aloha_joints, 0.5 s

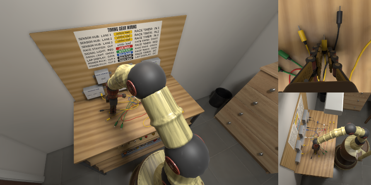R joints -14 11 33 91 14 42 -83, 574 178 24, 1 17 -99, 100 -6 0, 12. Torso joints 66. Base. Head -22 48. Camera 50 164 776, 62 -25 -74, -37 -93 0
[-0.236, 0.200, 0.584, 1.580, 0.248, 0.735, -1.456, 0.09, 0.066, 0.000, 0.000, 0.000, -0.378, 0.835]

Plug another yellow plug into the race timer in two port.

[-0.216, 0.122, 0.524, 1.599, 0.208, 0.807, -1.183, 0.00, 0.066, 0.000, 0.000, 0.000, -0.376, 0.835]
